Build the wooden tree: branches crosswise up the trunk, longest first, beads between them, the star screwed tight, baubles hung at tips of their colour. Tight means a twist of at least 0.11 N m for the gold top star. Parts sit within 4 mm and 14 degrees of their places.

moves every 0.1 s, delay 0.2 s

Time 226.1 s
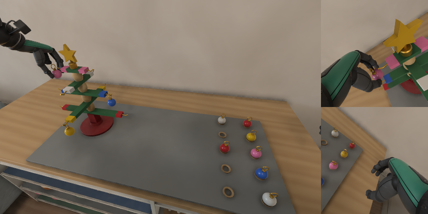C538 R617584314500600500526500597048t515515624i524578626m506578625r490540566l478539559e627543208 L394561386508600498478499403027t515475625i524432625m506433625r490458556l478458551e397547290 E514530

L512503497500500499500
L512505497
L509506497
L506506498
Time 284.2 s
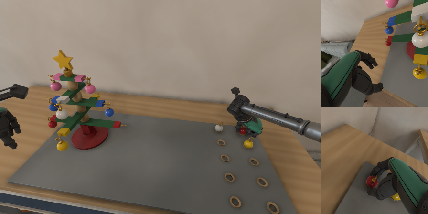C536 R603623375504596529599499487029t515524625i523568625m506567625r490540566l478539559e601554287 L394586324499600499560500420048t515485624i524422625m506422625r490460566l479461560e375545226 E491528

Ri500495499r500500497l500500498
Rm499495498r500500497l500500498
Rr500500497l500501498
hold
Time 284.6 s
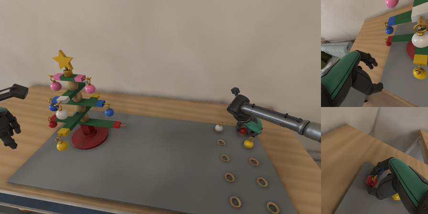C536 R603623375504596529599499487027t515526624i524568625m507567626r490540562l479539556e601555287 L394586324499600499560500420048t515485624i524422625m506422625r490460566l479461560e375545226 E491528

R500498500t500508498m500496499r500501497l500501498
R500492500
R499484500
R491475499501497500500r500501499l500501498
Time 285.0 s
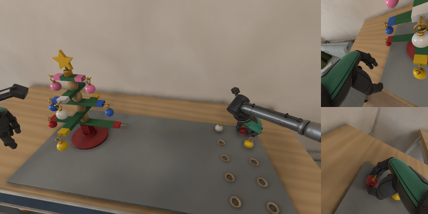C536 R603622375504596529599499487027t515525624i524568625m506566625r490541559l478541553e601554287 L394586324499600499560500420048t515485624i524422625m506422625r490460566l479461560e375545226 E491528

R480468498500492500500
R466467495500486500500e508486497
R452469494500482500500r499501499e506487498
R444477494500479500500e501492501
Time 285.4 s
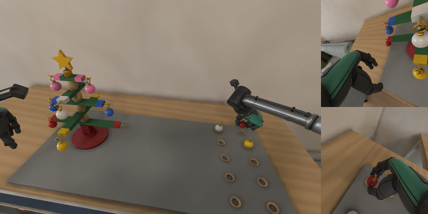C536 R597611374502596530600499495027t515525624i524568625m506566625r490542557l478542551e604551285 L394586324499600499560500420048t515485624i524422625m506422625r490460566l479461560e375545226 E491528

R441484494500478500500e497496503
R439492493500477501500e493499506
R437500493499477501500e489503509
R437505493500478500500e486504511
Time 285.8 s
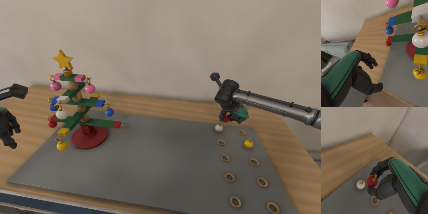C536 R572602372493595529597499526027t515525624i524568625m506566625r490543557l478542551e605547285 L394586324499600499560500420048t515485624i524422625m506422625r490460566l479461560e375545226 E491528

R436506494500478500500e484504512
R436505494500477501500e482504513
R437505493500477501500e480505513
R437505493500478501500e477505513
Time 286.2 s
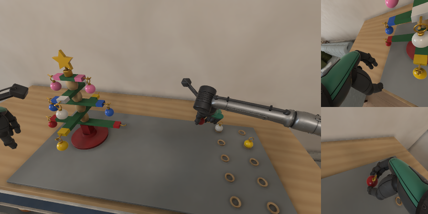C536 R545604369484596524582500557027t515525624i524568625m506566625r490543557l478542551e599548290 L394586324499600499560500420048t515485624i524422625m506422625r490460566l479461560e375545226 E491528

R437505493500478501500e474505513
R437506493500477500500e472505513
R436506494500477500500e470504512
R436505494501478501500e468504511
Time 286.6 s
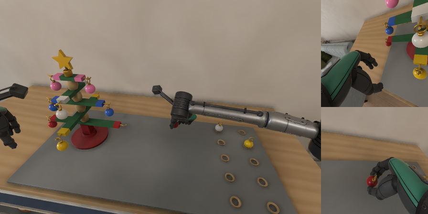C536 R517607366476596517559500581027t515525624i524568625m506566625r490543557l478542551e589551296 L394586324499600499560500420048t515485624i524422625m506422625r490460566l479461560e375545226 E491528

R437505494501478501500e467504510
R441506494500480500500e466506508 L500500499
R447505496500483501500e467504506
R461504498500488501500
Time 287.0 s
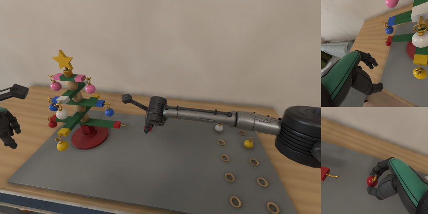C536 R489609364473596508529500596027t515525624i524568625m506566625r490543557l478542551e575552301 L394586324499600499560499420048t515485624i524422625m506422625r490460566l479461560e375545226 E491528

R478503500501494501500
R491502501
hold
hold
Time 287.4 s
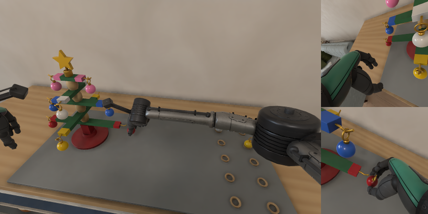C536 R475611363471596504515500599027t515525624i524568625m506566625r490543557l478542551e563554303 L394586324499600499560500420048t515485624i524422625m506422625r490460566l479461560e375545226 E491528

hold
R497500501500498500500
R494500502500496500500
R491501503500496500500
R489502503
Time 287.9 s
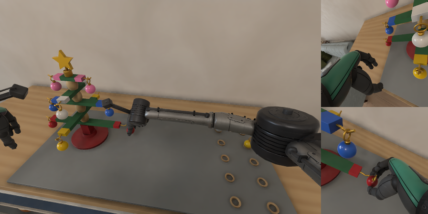C536 R474612363471596504514500599027t515525624i524568625m506566625r490543557l478542551e562554303 L394586324499600499560500420048t515485624i524422625m506422625r490460566l479461560e375545226 E491528

R488505501
R490506501
R494506501
R498505501
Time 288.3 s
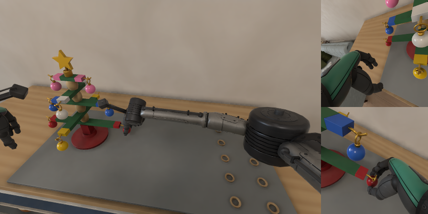C536 R470613364471596503510500599027t515525624i524568625m506566625r490543557l478542551e558555303 L394586324499600499560500420048t515485624i524422625m506422625r490460566l479461560e375545226 E491528

hold
hold
hold
Rt500504499i500498499m500498499
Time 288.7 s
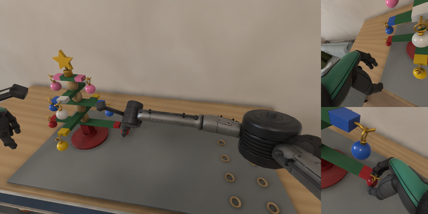C536 R468615365471596503510500599027t515525624i524568625m506566625r490543557l478542551e556556302 L394586324499600499560500420048t515485624i524422625m506422625r490460566l479461560e375545226 E491528

Rt500501500i500499500m500499500
Rt500499500i500501500m500501500
R501499499t500499500i500502500m500502500
R505497499t500498500i500503500m500503500
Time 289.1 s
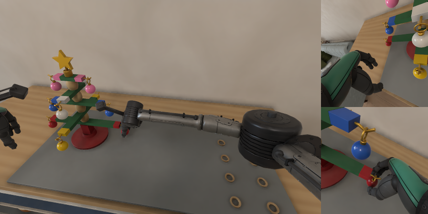C536 R468615365471596503510500599028t515524625i524568625m506567625r490543557l478542551e556556302 L394586324499600499560500420048t515485624i524422625m506422625r490460566l479461560e375545226 E491528

R511494498t500497500i500503500m500503500
R521489498500499500500t500492500i500508500m500509500r500500502l501498502e523492501
R531487497500497500500m500509500r501497504l501498503e534490499
R543489496501494500500r500498506l500498505e547492494
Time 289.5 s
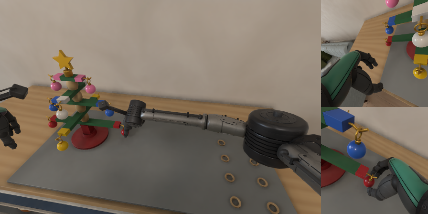C536 R471613364471596503510500599035t515521625i524572625m506571626r490543557l478542551e559556302 L394586324499600499560499420048t515485624i524422625m506422625r490460566l479461560e375545226 E491528

R553493496502491501500l500499504e557493488
R561497497502489501500r500500504e562493481
R565499497502488501500l501500502e561492474
R566500496502487501500r500500502e557491469
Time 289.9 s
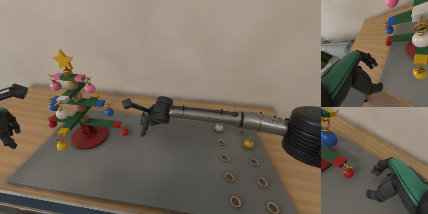C536 R491609362470595503500497600048t515515624i524578625m506579626r490540563l478539556e578552300 L394586324499600499560499420048t515485624i524422625m506422625r490460566l479461560e375545226 E491528

R566500496502486501500r500500502l500500502e551489466
R566500496502487501500e545489464
R566499497502487501500e539489463
R566500496502487501500e532490465
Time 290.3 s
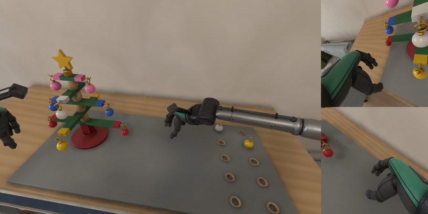C536 R519609361468595500481494598048t515515624i524578625m506579626r490540566l478539559e602548288 L394586324499600499560499420048t515485624i524422625m506422625r490460566l479461560e375545226 E491528

R565499497503487502500
R564499498503487502500
R563499498502487501500
R563500497502487501500
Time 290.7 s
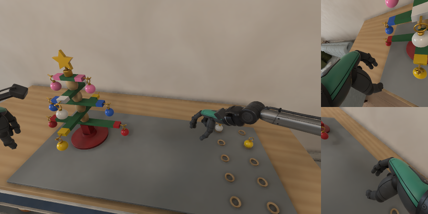C536 R546609359467594498463489592048t515515624i524578625m506579626r490540566l478539559e616544272 L394586324499600499560499420048t515485624i524422625m506422625r490460566l479461560e375545226 E491528

R564499497503486501500
R565499497503486501500
R564499497503486501500
R559502497502488501500
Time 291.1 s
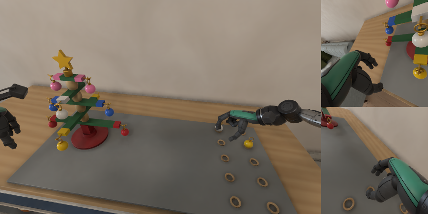C536 R574608357466594495446485583048t515515624i524578625m506579626r490540566l478539559e622545263 L394586324499600499560500420048t515485624i524422625m506422625r490460566l479461560e375545226 E491528

R551505497502489501500e494504512
R534507498501492501500
R518507500501496500500
R506506500
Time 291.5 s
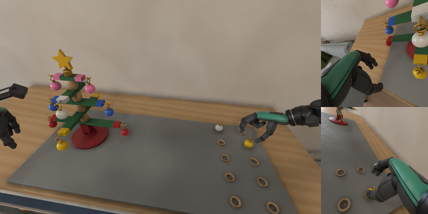C536 R598609355466594493434481572048t515515624i524578625m506579626r490540566l478539559e621546264 L394585324499600499560500420048t515485624i524422625m506422625r490460566l479461560e374545226 E491528

hold
hold
R500500500
R500501500
R500505501
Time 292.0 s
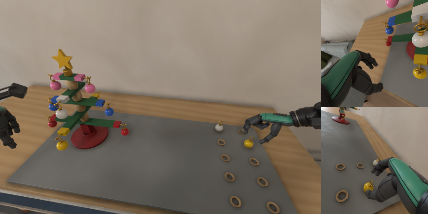C536 R601611355466594492432481571048t515515624i524578625m506579626r490540566l478539559e619547267 L394585324499600499560500420048t515485624i524422625m506422625r490460566l479461560e375545226 E491528

R499509502t500503500i500498500m500497500
R499517502t500505500i500495500m500495500
R500523502t500505500i500495500m500495500
R500521501499500499500t500505500i500495500m500495500
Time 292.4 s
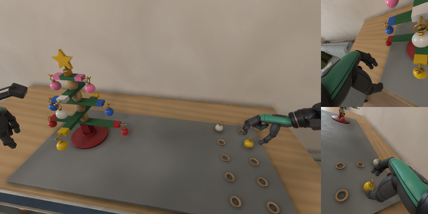C536 R601613355466594492432481571047t515516624i524578625m506578626r490540566l478539559e619548268 L394585324499600499560500420048t515485624i524422625m506422625r490460566l479461560e375545226 E491528

R500515500t500504500i500495500m500495500
R500508500t500504500i500495500m500495500
Rt500505500i500495500m500495500
Rt500505500i500495500m500495500
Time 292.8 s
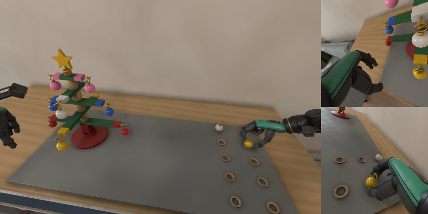C536 R601621356467594491432482571034t515522625i524571625m506571626r490540566l478539559e616552271 L394585324499600499560500420048t515485624i524422625m506422625r490460566l479461560e374545226 E491528

Rt500500499i500495500m500497500
Rt500504499i499498499m500498499
Rt501509498i499498499m500497498r500500497l501501498
Rt501511498i499498499
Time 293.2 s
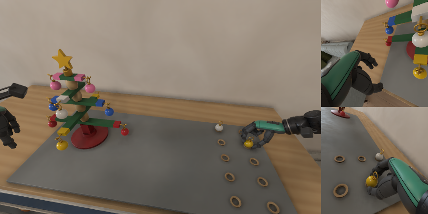C536 R601622356467594491432482571028t515524625i524566626m506567626r490540566l478539559e616553271 L394585324499600499560500420048t515485624i524422625m506422625r490460566l479461560e375545226 E491528

Rt501509498r500500497l501501497
Ri499496499m500496499r500500497
Rr500500497l500500498
Rr500500497l500500498
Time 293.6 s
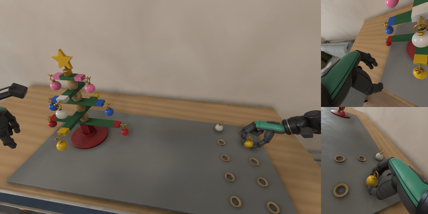C536 R601622356467594491432482571026t515526624i524567625m506567625r490540563l479540557e616553271 L394585324499600499560500420048t515485624i524422625m506422625r490460566l479461560e375545226 E491528

hold
R500499500r500501497l500501498
R500494500
R500486500
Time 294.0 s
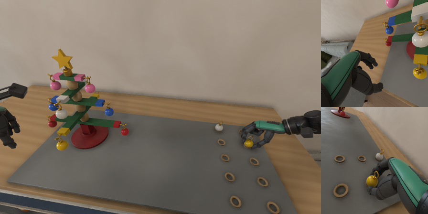C536 R601622356467594491432482571026t515526624i524567625m506567625r490540560l479540554e616553271 L394585324499600499560500420048t515485624i524422625m506422625r490460566l479461560e375545226 E491528

R500472500r500501499l500501499
R500459499
R500450499
R500448500t500507499r499501499
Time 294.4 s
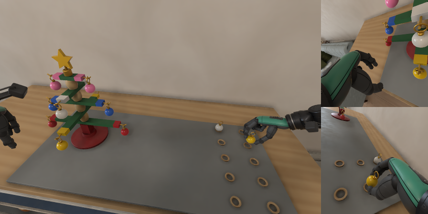C536 R601614356467594491432482571026t515526624i523567625m506567625r490542557l478542552e618550269 L394585324499600499560499420048t515485624i524422625m506422625r490460566l479461560e374545226 E491528

R500458500
R500471500
R500485500
hold
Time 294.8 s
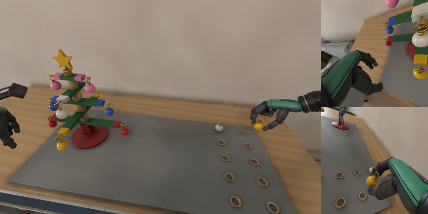C536 R600595356467594492432482571027t515525624i523567625m506567625r490542557l478542552e621544265 L394585324499600499560500420048t515485624i524422625m506422625r490460566l479461560e375545226 E491528

hold
hold
B501502501
B504508505
B508518510
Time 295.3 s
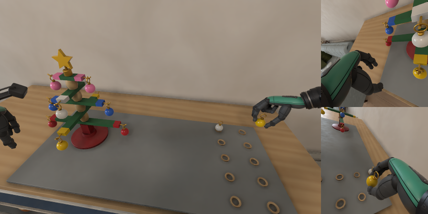C536 R600592356466594491432482571027t515525624i523567625m506567625r490542557l478542552e621543264 L394585324499600499560500420048t515485624i524422625m506422625r490460566l479461560e375545226 E491528

R497499501500500500500 B512528515
B515536520
R496498500 B519544524
B522551528
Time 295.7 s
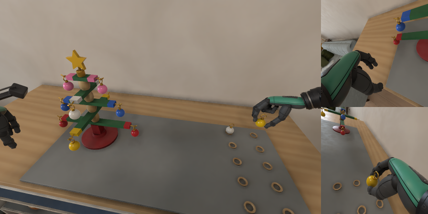C536 R600593356466593492432481571027t515525624i523567625m506567625r490542557l478542552e623543263 L394585324499600499560500420048t515485624i524422625m506422625r490460566l479461560e376545227 E491528

B523556531
B524560533
B526563534
B527563534
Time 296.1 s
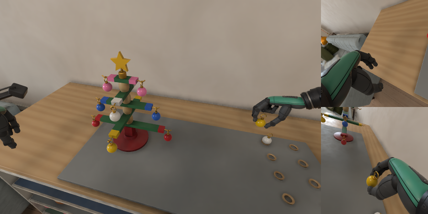C536 R600593356466594491432482571027t515525624i523567625m506567625r490542557l478542552e625543262 L394585324499600499560500420048t515485624i524422625m506422625r490460566l479461560e378545227 E491528

B526562534
B524559532
B522554529
B520548526
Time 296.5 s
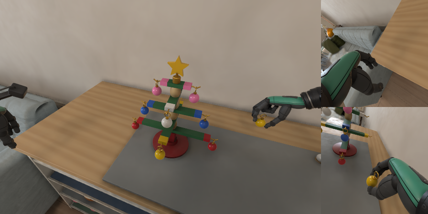C536 R600592356466594491432482571027t515525624i523567625m506567625r490542557l478542552e626543261 L394585324499600499560499420048t515485624i524422625m506422625r490460566l479461560e378545226 E491528

B518541523
B514532518
B510522512
B506513507
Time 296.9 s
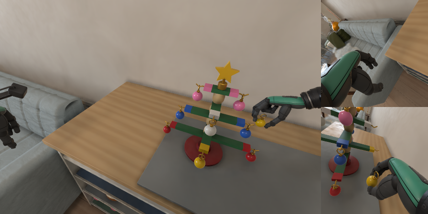C536 R601592356466594491432482571027t515525624i523567625m506567625r490542557l478542552e624543263 L394586324500600499560499420048t515485624i524422625m506422625r490460566l479461560e377545226 E491528

hold
hold
hold
hold
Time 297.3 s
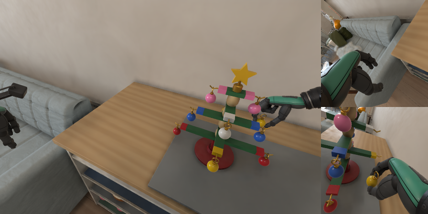C536 R601592356466594491432482571027t515525624i523567625m506567625r490542557l478542552e622543264 L394585324500600499560499420048t515485624i524422625m506422625r490460566l479461560e375545226 E491528

hold
hold
hold
hold
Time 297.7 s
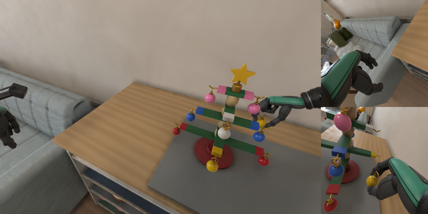C536 R601592356466594491432482571027t515525624i523567625m506567625r490542557l478542552e621543264 L394585324499600499560499420048t515485624i524422625m506422625r490460566l479461560e375545226 E491528

E493500
E471502
E439504
E410507
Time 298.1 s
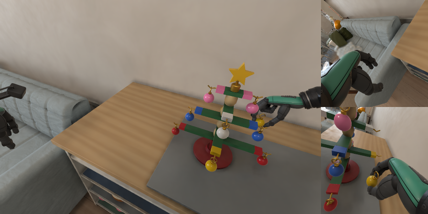C536 R599592357466594491431482570027t515525624i523567625m506567625r490542557l478542552e621543266 L393585322499600499561500421048t515485624i524422625m506422625r490460566l479461560e374545224 E491528

E398508
E406507
E434505
hold
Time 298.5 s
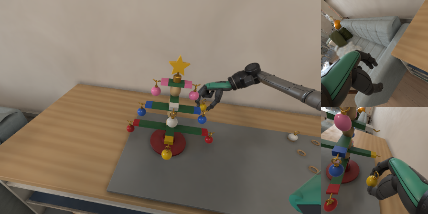C537 R547592383471594480411482542027t515525624i523567625m506567625r490542557l478542552e599543306 L366585279500600499585500447048t515485624i524422625m506422625r490460566l479461560e383545181 E470529

hold
hold
hold
hold
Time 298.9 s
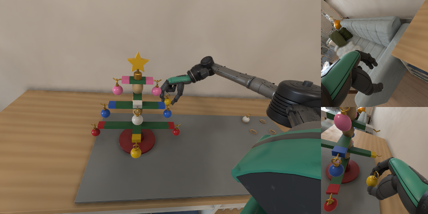C536 R519592389475594475405482526027t515525624i523567625m506567625r490542557l478542552e584543321 L359585255500600499593500462048t515485624i524422625m506422625r490460566l479461560e393545161 E460530

hold
R492500506500502500500
R482501513499505500500
R469502523498508499500
R458504532498512499500
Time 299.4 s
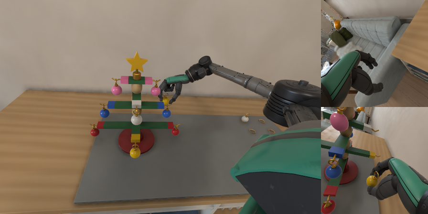C536 R517592391475594475406482528027t515525624i523567625m506567625r490542557l478542552e583543322 L359585255500600499593500463048t515485624i524422625m506422625r490460566l479461560e393545161 E460530

R451504535498514499500
R451505530498514499500
R456507514498513499500
R464508499499511499500e494499502
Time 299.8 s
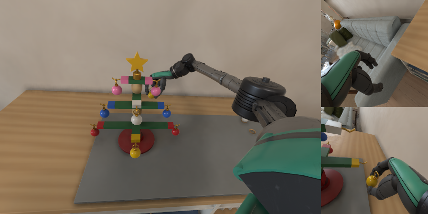C536 R499594404472593476412484544027t514525624i523567625m506567625r490542557l478542552e567546329 L359585255500600499593500463048t515485624i524422625m506422625r490460566l479461560e393545161 E460530

R478507490500507500500
R490505488500504500500
R497503492
hold
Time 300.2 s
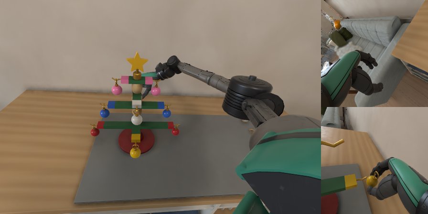C536 R486597404470593478418486555027t514525624i523567625m506567625r490542557l478542552e560547331 L359585255500600499593500463048t515485624i524422625m506422625r490460566l479461560e393545161 E460530

hold
hold
R501500496
R502501492500499500500
R502502489
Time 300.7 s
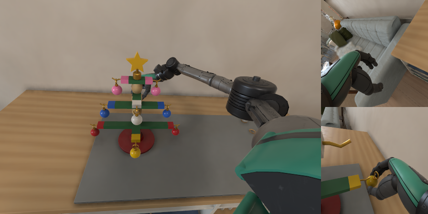C536 R485598402470593478418487556027t514525624i523567625m506567625r490542557l478542552e562547330 L359585255500600499593500463048t515485624i524422625m506422625r490460566l479461560e393545161 E460530

R502503487500499500500
R502504488
R501506490
R500506493
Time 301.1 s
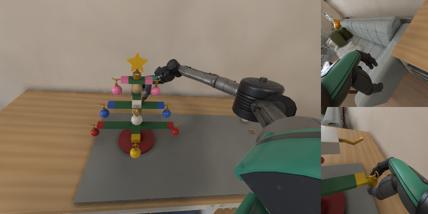C536 R486599398470593478418487555027t514525624i523567625m506567625r490542557l478542552e567547329 L359585255500600499593500463048t515485624i524422625m506422625r490460566l479461560e393545161 E460530

R501506497
hold
hold
hold
